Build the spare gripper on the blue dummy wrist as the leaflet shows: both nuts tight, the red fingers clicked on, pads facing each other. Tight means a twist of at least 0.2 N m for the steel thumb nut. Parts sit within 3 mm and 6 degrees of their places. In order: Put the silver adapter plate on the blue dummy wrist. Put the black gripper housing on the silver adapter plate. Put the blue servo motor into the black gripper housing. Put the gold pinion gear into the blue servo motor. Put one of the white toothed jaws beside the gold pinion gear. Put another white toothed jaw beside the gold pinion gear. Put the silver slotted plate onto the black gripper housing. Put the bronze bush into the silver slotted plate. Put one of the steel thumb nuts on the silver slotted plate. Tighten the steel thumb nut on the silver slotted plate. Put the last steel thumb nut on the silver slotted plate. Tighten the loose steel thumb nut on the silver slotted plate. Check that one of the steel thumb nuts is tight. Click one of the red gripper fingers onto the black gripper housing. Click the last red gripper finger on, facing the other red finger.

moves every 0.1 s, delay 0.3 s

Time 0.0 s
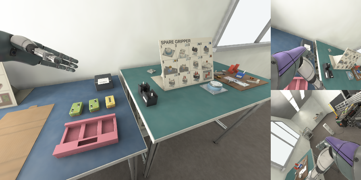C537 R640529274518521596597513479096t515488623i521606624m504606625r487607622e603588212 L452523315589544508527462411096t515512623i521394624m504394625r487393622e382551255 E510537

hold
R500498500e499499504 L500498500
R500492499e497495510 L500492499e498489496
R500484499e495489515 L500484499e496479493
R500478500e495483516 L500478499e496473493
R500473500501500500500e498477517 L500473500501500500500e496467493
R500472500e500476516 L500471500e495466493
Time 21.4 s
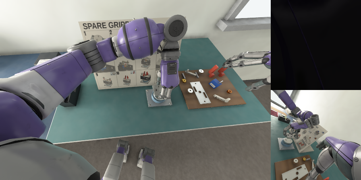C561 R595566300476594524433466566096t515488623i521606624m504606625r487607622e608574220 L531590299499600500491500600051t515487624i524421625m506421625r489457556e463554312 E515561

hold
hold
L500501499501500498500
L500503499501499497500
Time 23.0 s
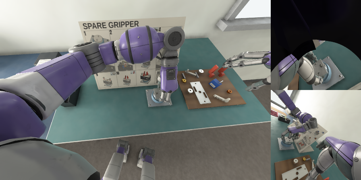C561 R595566300476594524433466566096t515488623i521606624m504606625r487607622e608574220 L533597299502600500492500600051t515487624i524421625m506421625r489457556e462556312 E515561

Lt500501500i500499500m500499500
Lt500501500i500499500m500499500
Lt500501500i500498500m500498500
Lt500502500i500498500m500498500
Lt500505500i500495500m500494500r500501501
Lt500507500i500493500m500492500r500501505
Li500494500r501503507
Lr501502507
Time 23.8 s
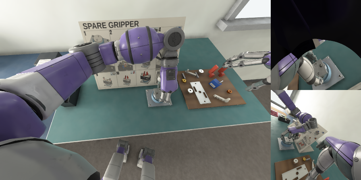C561 R595566300476594524433466566096t515488623i521606624m504606625r487607622e608574220 L533597299502600501492500600056t515489625i524418625m506418625r489457556e462556312 E515561

L500499500t500501500r500501505
L500493500r500500503
L500486500
L500479500
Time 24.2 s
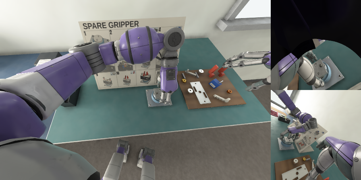C561 R595566300476594524433466566096t515488623i521606624m504606625r487607622e608574220 L533597299502600501492500600070t515496625i524411625m506411625r490460563e462556312 E515561

L500477500
L500484500
hold
hold
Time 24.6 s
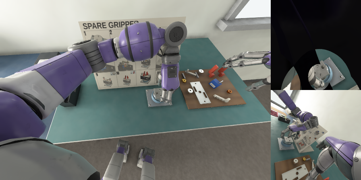C561 R595566300476594524433466566096t515488623i521606624m504606625r487607622e608574220 L532592299503600501492500600070t515496625i524411625m506411625r490460566e462554313 E515561

hold
R500497500 L500498500
R500490500e503487496 L500491500501500500500e502499495
R500481500501500500500e505475492 L500481501e504494490
R501474500e505467491 L500473501501500499500e505487488
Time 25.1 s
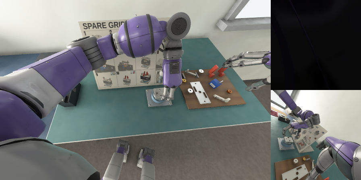C561 R595566300476594524433466566096t515488623i521606624m504606625r487607622e608574220 L532588299502600501492500600070t515496625i524411625m506411625r490460566e463552313 E515561

R500470499501500500500e505465493 L500470501501500500500e505483488
R499472499e503468495 L500472500e505480489
R500476500e500471495 L500477500501500500500e504478489
R500476500501500500500e499471496 L500477500e503477488
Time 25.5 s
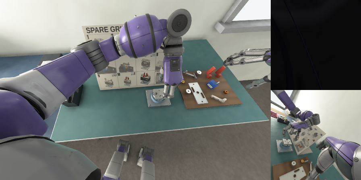C561 R596564302476594525433465566096t515488623i521606624m504606625r487607622e610571220 L533586302503600502492498600070t515496625i524411625m506411625r490460566e465556313 E515561

R500478500e498472495 L500478500e504477486
R500481500e498473495 L500481499e504478485
R500485500499500500500e497475496 L500485499499500500500e504479483
R500492500498500500500e495477495 L500491499e505482481
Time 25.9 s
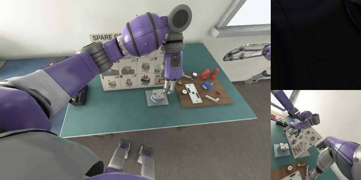C561 R597564307476594526433465565096t515488623i521606624m504606625r487607622e612569223 L534586307503600503492497600070t515496625i524411625m506411625r490460566e468557313 E515561

R500501501498500500500e496488496 L500500499498500501500e505494485
R500505501 Le503502494
R500504500
hold
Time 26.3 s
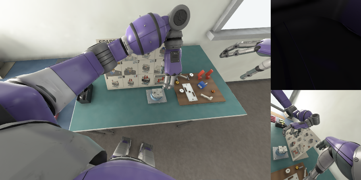C561 R599567315476594525433465566096t515488623i521606624m504606625r487607622e613569229 L537589315503600502492498600070t515496625i524411625m506411625r490460566e472559314 E515561

hold
R500499500500500500500
B500497503
B500493508
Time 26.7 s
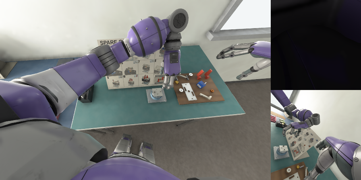C561 R599570316476594524433466566096t515488623i521606624m504606625r487607622e613569229 L537591315502600500492500600070t515496625i524411625m506411625r490460566e473560313 E515561

L501500500 B499487513
B499481518
B500476523
B500472528
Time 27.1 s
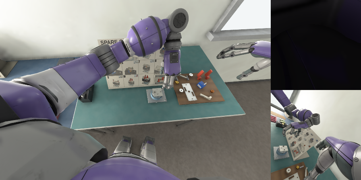C561 R600569316476594524433466566096t515488623i521606624m504606625r487607622e613569229 L537591315503600500492500600070t515496625i524411625m506411625r490460566e473560313 E515561

B500469532
B500465535
B500463537
B500462538
